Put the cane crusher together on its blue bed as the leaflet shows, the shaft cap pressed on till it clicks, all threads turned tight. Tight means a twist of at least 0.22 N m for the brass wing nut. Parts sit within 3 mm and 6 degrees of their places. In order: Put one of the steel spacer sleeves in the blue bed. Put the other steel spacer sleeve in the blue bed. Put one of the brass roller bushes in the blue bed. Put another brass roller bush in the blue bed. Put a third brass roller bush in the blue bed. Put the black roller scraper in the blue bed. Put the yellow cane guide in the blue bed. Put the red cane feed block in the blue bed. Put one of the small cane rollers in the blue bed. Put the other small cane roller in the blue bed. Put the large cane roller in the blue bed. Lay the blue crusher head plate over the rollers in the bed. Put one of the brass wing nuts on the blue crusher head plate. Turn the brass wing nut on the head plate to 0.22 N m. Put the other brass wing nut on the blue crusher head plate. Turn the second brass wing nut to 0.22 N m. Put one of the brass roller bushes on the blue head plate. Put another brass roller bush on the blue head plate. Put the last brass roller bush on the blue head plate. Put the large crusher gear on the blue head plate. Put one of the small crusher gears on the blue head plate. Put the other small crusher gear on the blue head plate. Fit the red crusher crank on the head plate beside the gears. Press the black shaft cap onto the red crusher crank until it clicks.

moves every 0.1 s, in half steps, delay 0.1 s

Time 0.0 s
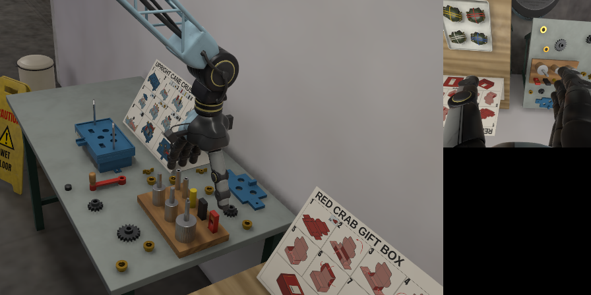C532 R502662469500600500445500584152t500408676i530590678m500590678r470590678e422521423

hold
B505500500
B518500500
B531500500
B537500500
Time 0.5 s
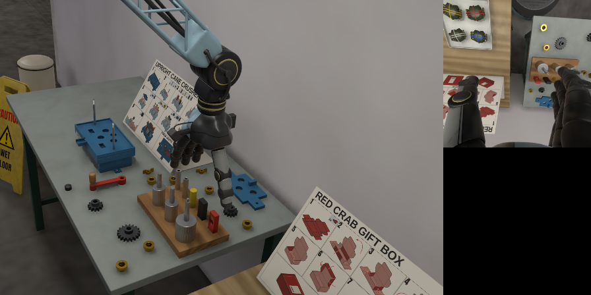C532 R505662471500600500445500584152t500408676i530590678m500590678r470590678e425521425

B532500500
B518500500
hold
hold
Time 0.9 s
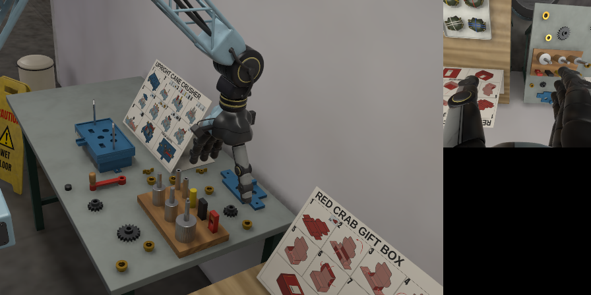C532 R515663477499600500445500584152t500408676i530590678m500590678r470590678e435521432

hold
hold
hold
hold
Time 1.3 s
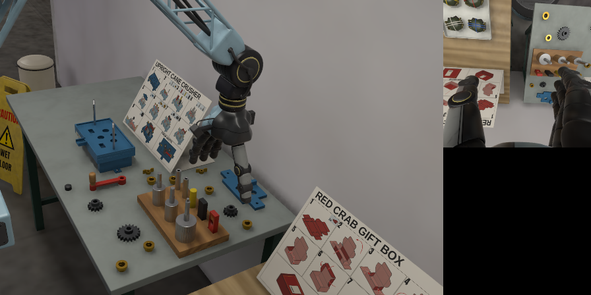C532 R514662477500600500445500584152t500408676i530590678m500590678r470590678e435521432

Ri500502499r500502499
Ri500510495r500510495
Ri500520490r500520490
Ri500523487r500523487
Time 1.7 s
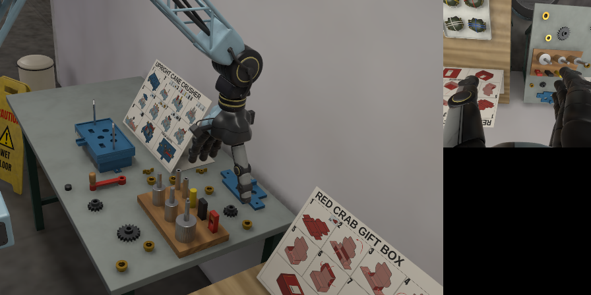C532 R514662477500600500445500584152t500408676i530595676m500590678r470595676e435521432

Ri500525484r500525484
Ri500516489r500516489
Ri500511491r500511491
hold
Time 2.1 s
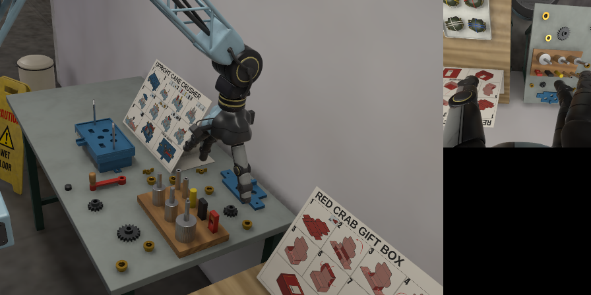C532 R514662477500600500445500584152t500407676i530623659m500590678r470623659e435521432

hold
R493500517500496500500t500503500m500497500
R486502538500490500500t500507500i500503497m500494500r500503497
R477516567500482500500t500509500m500491500
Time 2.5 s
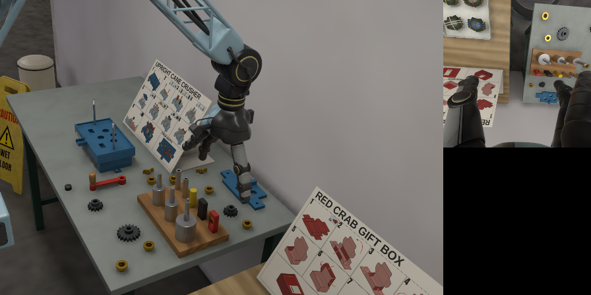C532 R513662479500600500444500583152t500409676i530621660m500588678r470621660e435521432

R471532585502476501500t500510500m500490500
R468542594502474501500t500510499m500490499
R468544594502474501500t500509499m500489499
R468546594500474500500t500507500m500490500
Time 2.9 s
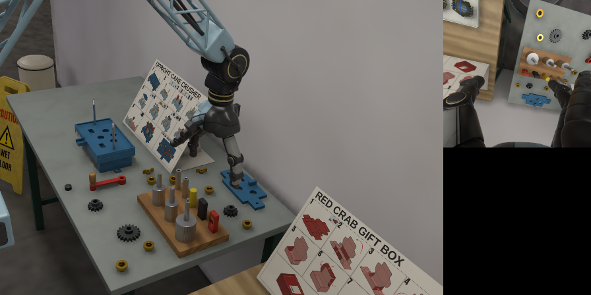C532 R508669496499600501431499572131t500421676i530621660m500575678r470621660e439524438

R469550593500474500500t500506500m500489500
R468552592502476501500t500506500m500489500
R468552592502476501500t500507500m500488500
R468550592503474499500t500508500m500489500
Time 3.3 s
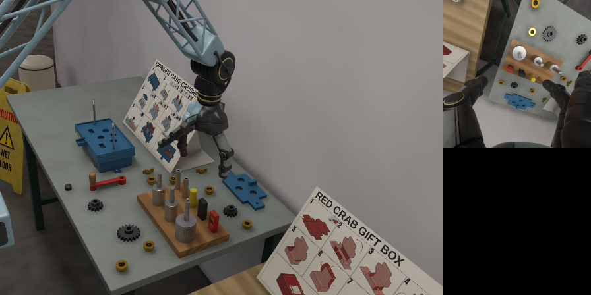C532 R501679515498600500419498559111t500428676i530621660m500562678r470621660e446530448

R468552592503474499500t500508500m500489500
R469554590502476501500t500509500m500488500
R470554588502476501500t500509500m500488500
R470556588502476501500t500509500m500488500
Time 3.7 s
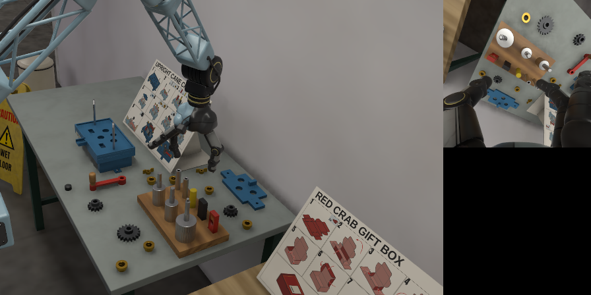C532 R494690533497600500410497544089t500437676i530621660m500549678r470621660e453539459

R470556588503476499500t500509500m500488500
R470558587501476498500t500509500m500488500
R471558585500476500500t500509500m500489500
R474556577502480501500t500510500m500495500
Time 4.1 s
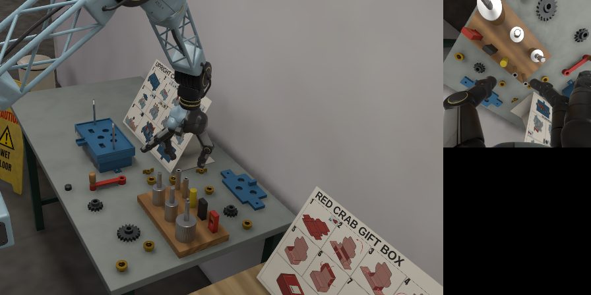C532 R488702551497600500404497527065t500446676i530621660m500535678r470621660e458550473

R479550564502484501500t500511500m500496500
R485540544503488499500t500512500
R490530526503492499500t500512499
R496518511t500512499
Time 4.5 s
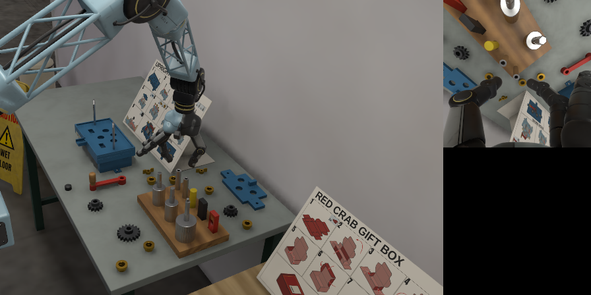C532 R484712563496600500401496516048t500458676i530621660m500530678r470621660e461560484

Rt500506499i500503498m500490498r500503498
Rt500501500i500504496m500499500r500504496
R499500497500500500500t500502500m500501500
R501500498t500503500
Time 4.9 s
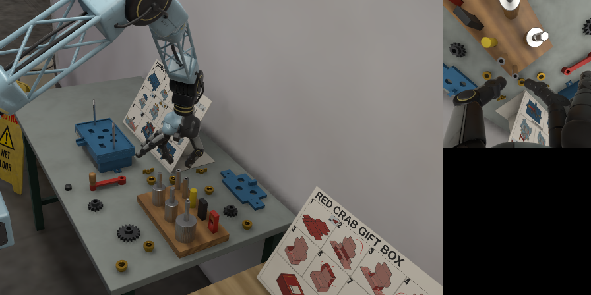C532 R483713564496600501401496516036t500466676i530623658m500525677r470623658e461562485

Ri500501499r500501499
R500506500m500498500
R500520500t500504500
R503534499t500505499i500498502m500492498r500498502
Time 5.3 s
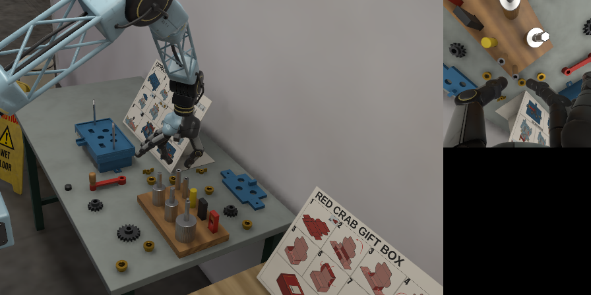C532 R483714564496600501401496516036t500468676i530625657m500528678r470625657e461562485

R503538499t500500501i500500501m500500501r500500501
R502536501t500502501m500500501
R500534500t500506499i500497502m500492498r500497502
R500528500t500501500i500499500m500501500r500499500
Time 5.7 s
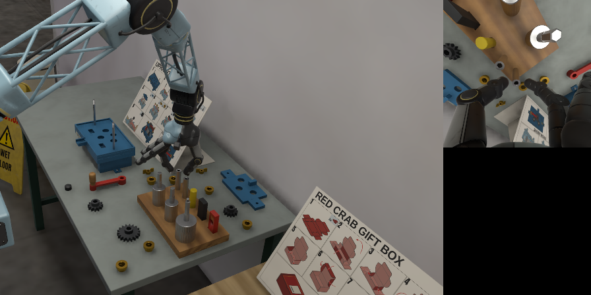C532 R484722564496600500401496516031t500471676i530624657m500525678r470624657e463567488

Rt500501500i500503498r500503498
Ri500503497r500503497
Ri500505496m500502501r500505496
Rt500499500
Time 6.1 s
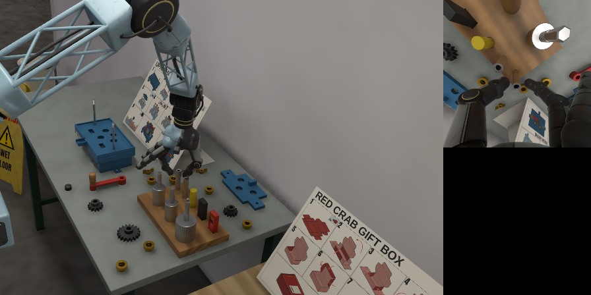C532 R484724564496600501401496516029t500473676i530622659m500525678r470622659e464569489

Rt500503500m500497500
Rt500507500m500493500
R498502499t500510500m500490500
Rt500502500m500498500
Rt500505498i500498502m500492497r500498502
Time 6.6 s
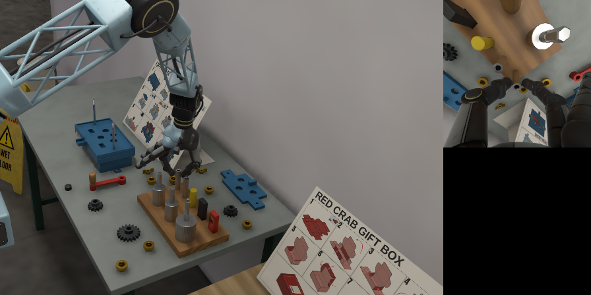C532 R484725564496600501401496516017t500479676i530625657m500519678r470625657e464569489

Rt500511496i500494505m500483493r500494505
Rt500517493i500493506m500474489r500493506
Rt500517494i500492506r500492506
R501498498i500492506r500492506
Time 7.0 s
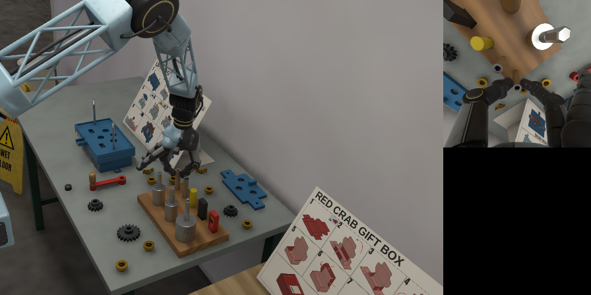C532 R484725564496600501401496516011t500481675i530619662m500515677r470619662e464569489

Ri500492506r500492506
Ri500492505r500492505
Ri500492505r500492505
Ri500492505r500492505
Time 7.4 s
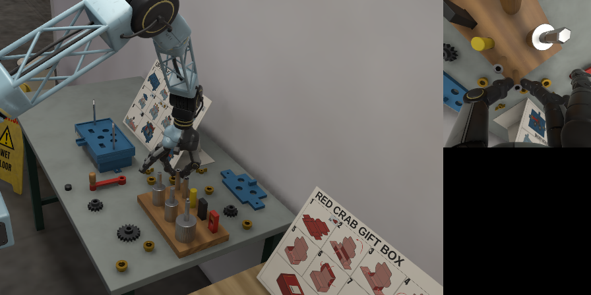C532 R484725564496600501401496516011t500481675i530609669m500516677r470609669e464569489

R500492500i500492505r500492505
R500480500i500492504r500492504
R496462503
R489438508
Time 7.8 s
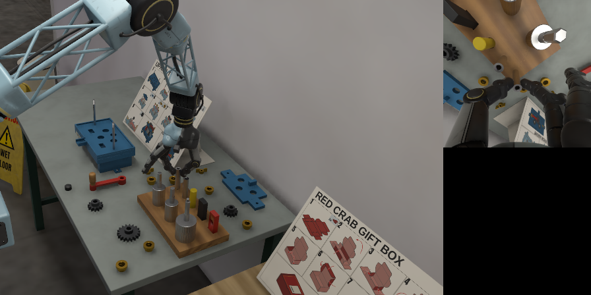C532 R484722564496600501401496516011t500481675i530600674m500516677r470600674e463568488

R472424517i500496502r500496502
R449426527
R431436537
R425442545
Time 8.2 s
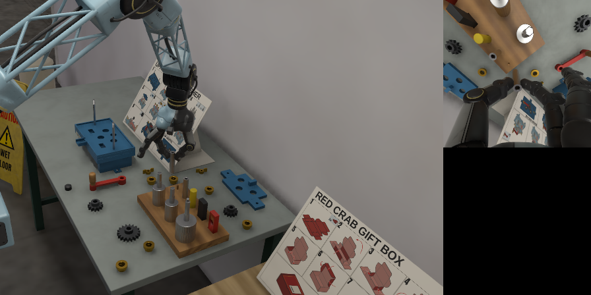C532 R476708568496600501401496516011t500481675i530595676m500516677r470595676e458559486

R423446544
R421448543
R420448545
R419450547
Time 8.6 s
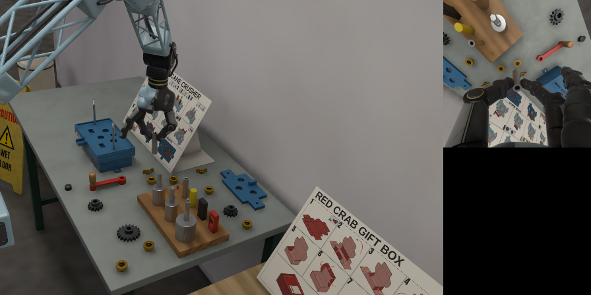C532 R461697577496600501401496516011t500481675i530595677m500516677r470595677e449552490

R419452547
R419454547
R419456547
R418458546
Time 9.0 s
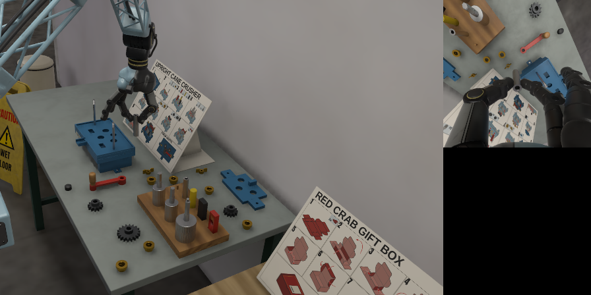C532 R444687586496600501401496516011t500481675i530595677m500516677r470595677e439547494

R420464545
R427470542
R439480535
R457494524
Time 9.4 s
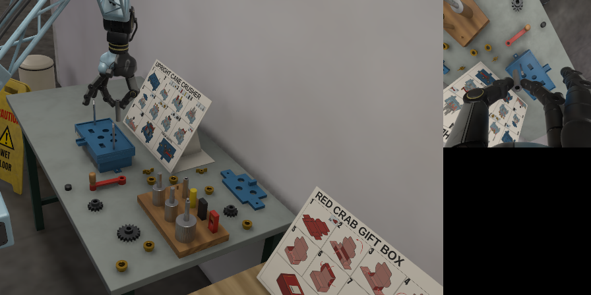C532 R428681595496600500401496516011t500481675i530595677m500516677r470595677e431545499

R474502513
R490504506
R499500502502500501500
hold
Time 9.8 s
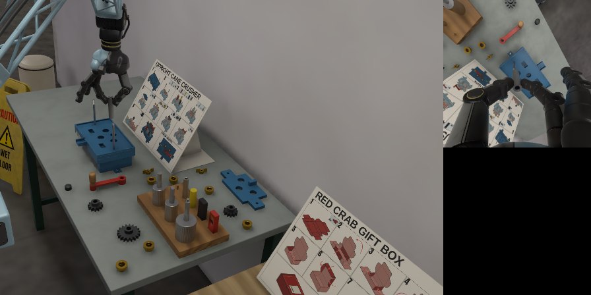C532 R423681598496600500401496516011t500481675i530595677m500516677r470595677e428545502

hold
hold
hold
R503502499
R504506500
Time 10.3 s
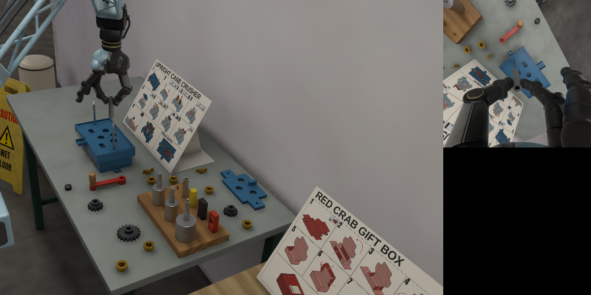C532 R423681598496600501401496516011t500481675i530595677m500516677r470595677e428545502

R506508501
R504510500
R503510499
R498510499
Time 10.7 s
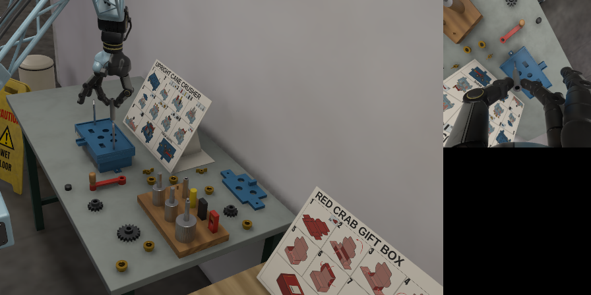C532 R425683598496600501401496516011t500481675i530595677m500516677r470595677e429546502

R498508499
R500508500
R501508498
R500510500
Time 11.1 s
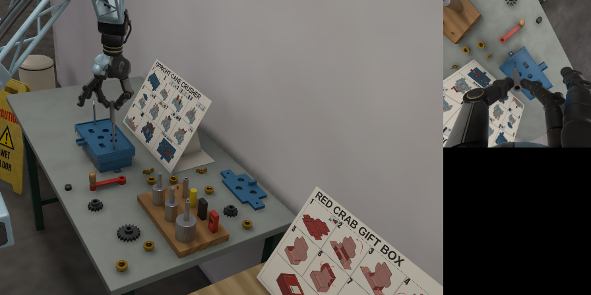C532 R424685598496600501401496516011t500481675i530595677m500516677r470595677e429547503

R500510500
R500510500
R501508498
hold
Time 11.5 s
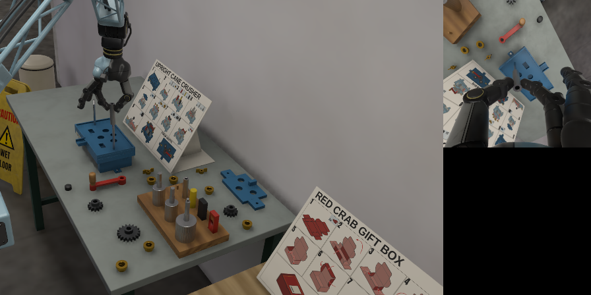C532 R424687598496600501401496516011t500481675i530595677m500516677r470595677e430548504

hold
hold
R500524500
R500552500
R500578500
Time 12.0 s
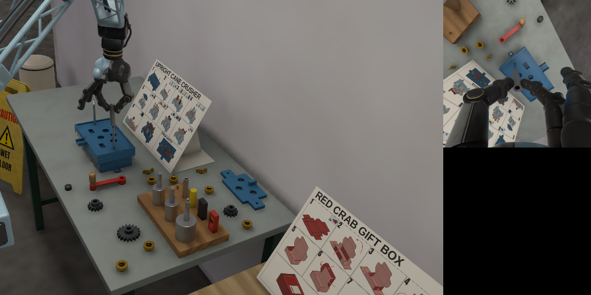C532 R424689598496600501401496516011t500481675i530595677m500516677r470595677e430549505

R500584500
R498576499
R498564499
R498544499
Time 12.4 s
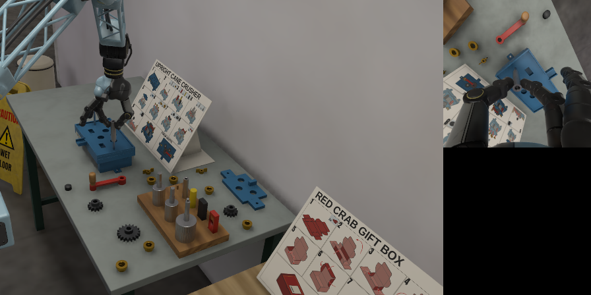C532 R425705598496600500401496516011t500481675i530595677m500515677r470595677e432558512

R498530499
hold
hold
R498498499
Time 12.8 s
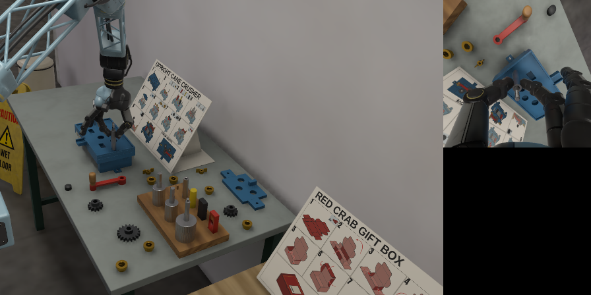C532 R425712598496600501401496516011t500481675i530595677m500515677r470595677e433562514

hold
Rt500512495m500483493
Rt500504498m500494498
Rt500499500m500501500
hold
Rm500501500
Rt500500499m500501500
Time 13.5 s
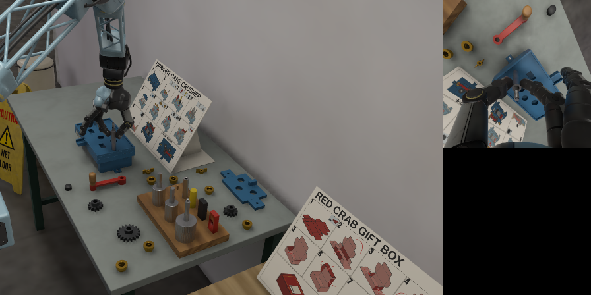C532 R424712598496600501401496516015t500479676i530595677m500517677r470595677e433562514

R500498500t500498500m500503500
Rt500493499i500510495m500507500r500510495
R500494500t500489500i500517491m500511501r500517491
R500478500t500491500i500521487r500521487
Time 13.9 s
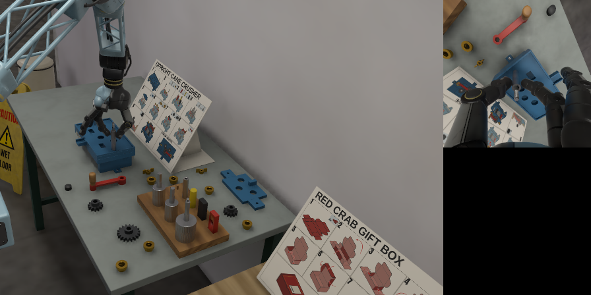C532 R424712598496600501401496516020t500477676i530596676m500519677r470596676e433562514

R501456498t500495500i500519487r500519487
R504424497m500503500
R508406493500506500500i500509493r500509493
R538420473499530502500
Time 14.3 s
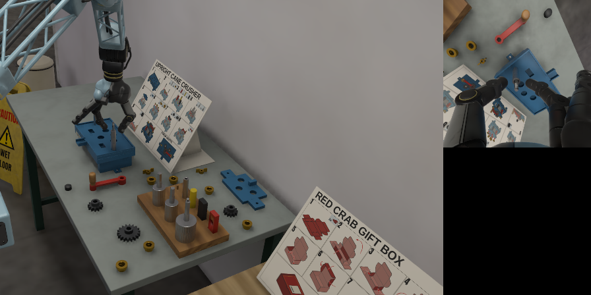C532 R425704598496600501401496515036t500469676i530620661m500528678r470620661e432557511

R571456450499552502500i500503497
R595490436499566502500r500502498
R598508435500570500500
R596518434498570499500i500503497r500502498
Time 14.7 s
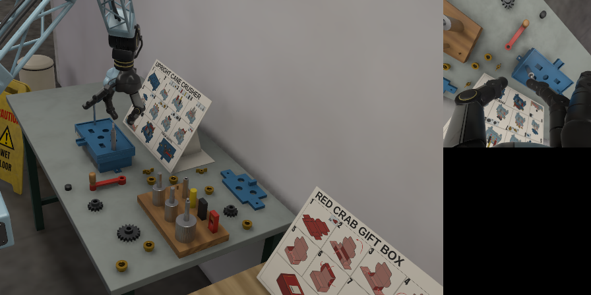C532 R437693590496600503411495545037t500469676i530622659m500529678r470623659e432547501

R593524435497568501500i500504496r500503497
R595528436500568500500
R595532436500568500500
R592534437500566500500
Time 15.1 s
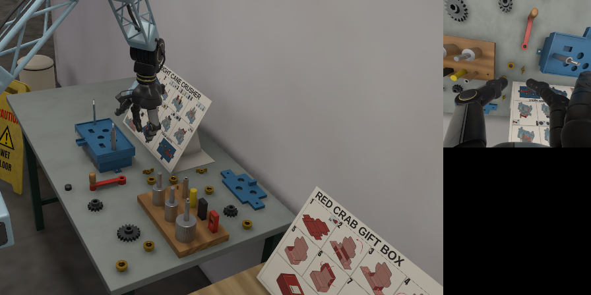C532 R456697577497600503443496582037t500469676i530622659m500529678r470622659e436546496

R592536437500566500500
R592540437498564499500
R587542441498562499500
R577544447501556498500
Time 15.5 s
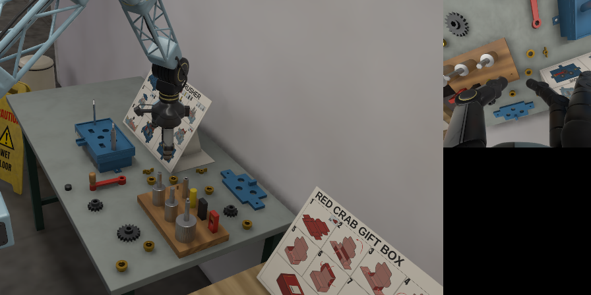C532 R475705564499600504488496599037t500469676i530622659m500529678r470622659e441548494

R566542454501548498500
R543536467500534500500
R528528483498520499500
R513516493499508497500
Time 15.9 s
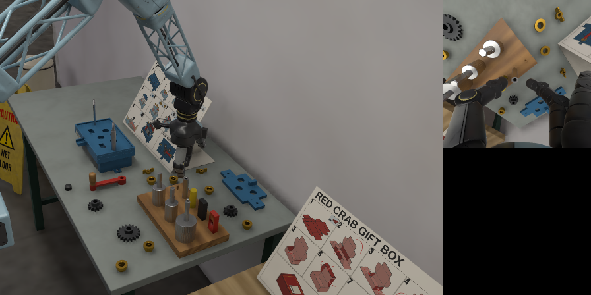C532 R489714554500600504522496597037t500469676i530622660m500529678r470622659e446553494

hold
hold
hold
R499516502t500501500i500503497m500498500r500503497
